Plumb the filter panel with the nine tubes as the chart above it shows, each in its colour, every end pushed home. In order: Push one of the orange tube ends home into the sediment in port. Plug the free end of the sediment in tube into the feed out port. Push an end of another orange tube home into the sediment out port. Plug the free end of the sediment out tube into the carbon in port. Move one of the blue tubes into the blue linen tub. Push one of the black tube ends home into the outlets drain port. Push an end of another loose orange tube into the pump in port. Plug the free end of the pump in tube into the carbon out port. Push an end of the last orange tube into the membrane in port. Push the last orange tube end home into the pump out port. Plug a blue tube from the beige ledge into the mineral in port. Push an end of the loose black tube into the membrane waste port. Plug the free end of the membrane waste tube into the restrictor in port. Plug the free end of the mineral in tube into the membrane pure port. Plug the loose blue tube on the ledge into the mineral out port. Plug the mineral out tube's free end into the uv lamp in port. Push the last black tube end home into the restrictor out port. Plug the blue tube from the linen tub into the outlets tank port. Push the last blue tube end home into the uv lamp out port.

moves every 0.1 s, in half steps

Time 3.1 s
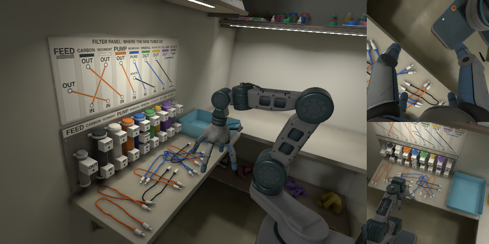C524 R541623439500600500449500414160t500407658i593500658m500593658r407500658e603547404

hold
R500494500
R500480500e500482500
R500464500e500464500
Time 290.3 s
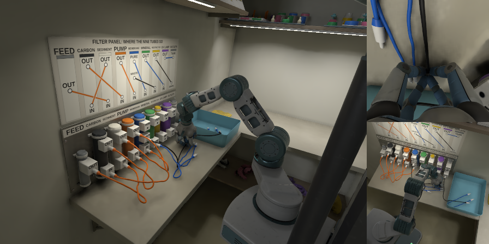C524 R518652521511594532454476585006t500482655i518500656m500507650r490500652e555552461

Rt500525484i462500471m500475479r529500476
Rt500527482i458500465m500471475r533500471
Rt500530478i454500458m500467469r537500465
hold
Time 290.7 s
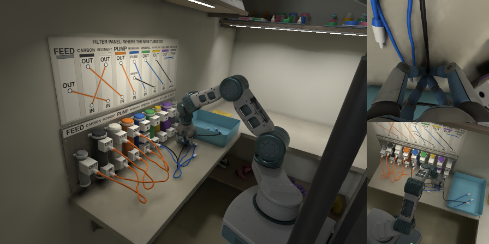C524 R518651521511594532454476585004t500483654i518500656m500506650r490500652e555552461

hold
Rt500529480
hold
hold
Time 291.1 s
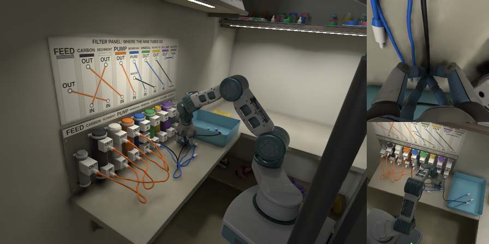C524 R518651521511594532454476585003t500484654i518500656m500506650r490500652e555552461

R502498501
R502490501
R498470499500496500500t500527482i455500460m500470472r536500467
R494448495499488502500t500522487i460501468m500475479r530500475
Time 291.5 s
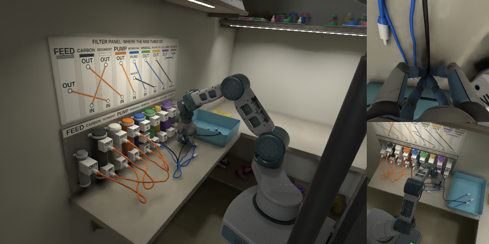C524 R517647521510594533452476584003t500484654i518500656m500506650r490500652e556551460

R489430484498472503500t500517491i466501476m500481486r524500482
R484422475498454506500t500512494i473501482m500488491r518500488
R477430464499438507500t500516492i468501478m500483488r522500485
R474446459501430508500t500520489i464501473m500478483r527500480
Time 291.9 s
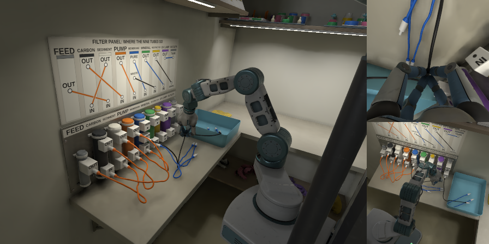C524 R513632515494594533426474561005t500482655i518500656m500507650r490500652e567542454

R470470457504426508500t500523485i460501467m500474478r531500474
R470488457508426509500t500527482i456501462m500470473r534500469
R470504457513426510500t500529479i454501456m500467469r538500464
R470516457517428511500t500529480i454501456
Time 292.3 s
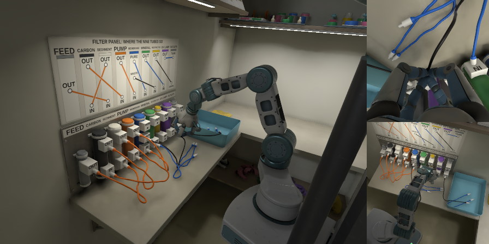C524 R506630506470591530407466512001t500485653i514500654m500505649r490500652e577538450

R469526461520432510500t500528480i458500461
R470532467523440510500m500469470
R470530479517456508500
R469520494511472506500e490518513
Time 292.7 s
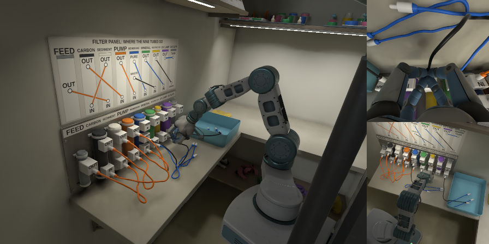C524 R499636500454584527412461471001t500485653i514500654m500505649r490500652e579539450

R474510505506488502500
R481502508t500526481i459500463m500470472r536500466
R487500507t500523484i463500469m500474477r532500472
R494500505499500502500t500519488i469500476m500480484r527500479
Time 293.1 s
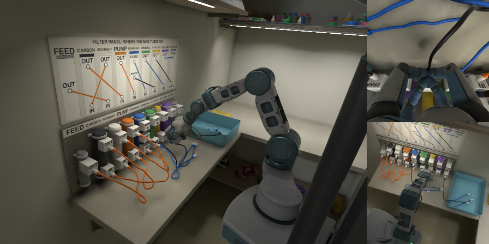C524 R495637501453584527414462468001t500485653i514500654m500505649r490500652e576541452

Rt500514492i475500483m500486490r520500486
Rt500510495i481500489m500492495r515500491
hold
hold
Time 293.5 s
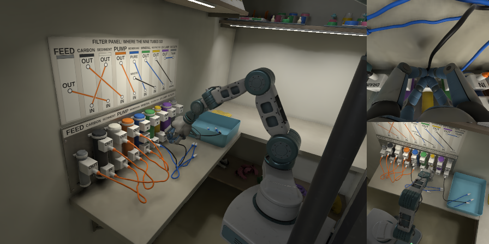C524 R495637501452583527414461468003t500485654i514500654m500507650r489500653e576541452

R501498498502498501500
R502496497503496502500
R504494495504494505500
R504494495504494505500
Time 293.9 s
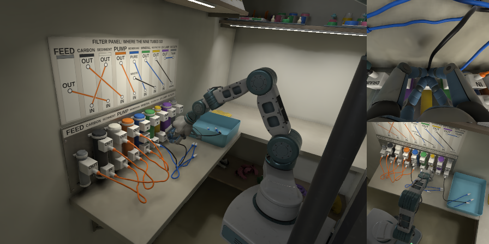C524 R495636501449582527416459464003t500485654i514500654m500507650r489500653e578541451

R501496498502496504500
R496498502500496503500
R492498504500498503500
R491498505
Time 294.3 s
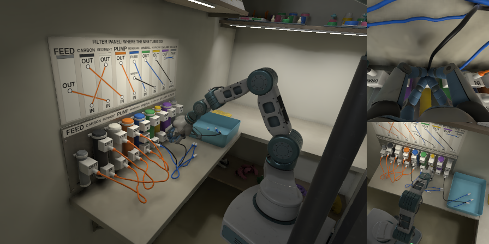C524 R494635501447581527417458462003t500485654i514500654m500507650r489500653e579541452

R492498504
R491498505t500514492i476500483m500485489r521500485
R489498504t500517490i471500479m500480486r525500481
Rt500520487i467500474m500476481r530500476
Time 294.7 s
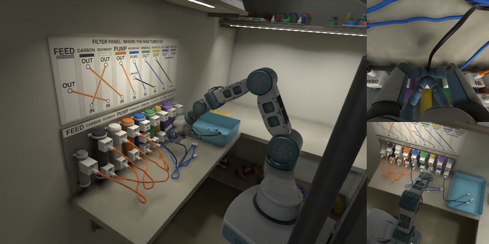C524 R495635501448581526417459463002t500485654i514500654m500506650r490500653e578541452

Rt500524484i463500469m500473477r533500471
Rt500526481i460500463m500470472r537500466
Rt500528479i458500460m500469470r538500463
Rm500472473
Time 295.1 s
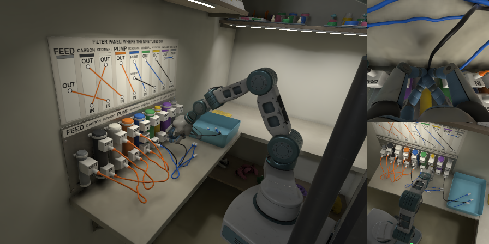C524 R494635501448581526417458462000t500484654i513500654m500492639r492500652e578541452

Rt500529479i457500460m500481482r540500462
Ri459500461m500492496r530500471
hold
R494498505m500494499r527500472
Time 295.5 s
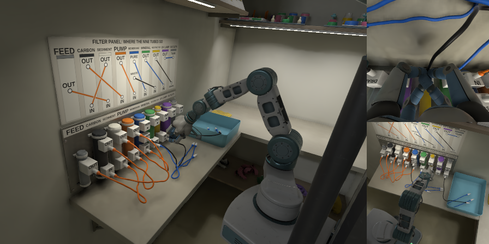C524 R494635501448581526417458462000t500483654i512500654m500487633r500500648e578541452

R495498504
R495500504
R496502502
R497500500
